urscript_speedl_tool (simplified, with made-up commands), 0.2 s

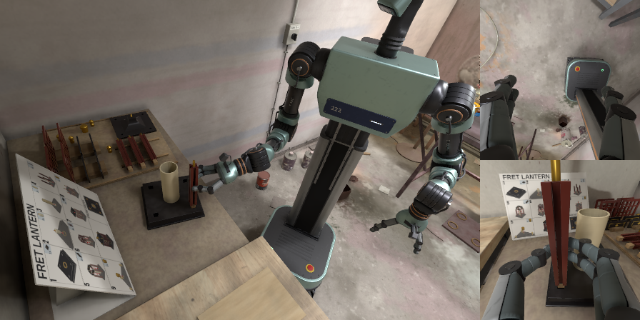R -77 673 610, -90 23 -37, -38 -3 92, 17, tips 0 -18 144, 12 17 146, -12 15 146. L 646 793 529, 0 100 0, -89 0 46, 126, tips 0 75 145, 12 -74 147, -12 -74 147. Base. Camera 1669, 7 67 74, 99 -11 0

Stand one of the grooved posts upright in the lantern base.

right: speedl(in_tool([0.016, -0.002, 0.000, 0.00, 0.00, 0.00]), a=5)
right: rq_move(251)
right: set_thumb([0.000, 0.000, 0.000])
right: set_index([0.000, 0.000, 0.000])
right: set_middle([0.000, 0.000, 0.000])
left: speedl(in_tool([0.002, 0.001, 0.000, 0.00, 0.00, 0.00]), a=5)
left: rq_move(0)
left: set_thumb([0.000, 0.000, 0.000])
left: set_index([0.000, 0.000, 0.000])
left: set_middle([0.000, 0.000, 0.000])
set_base([0.000, 0.000, 0.00])
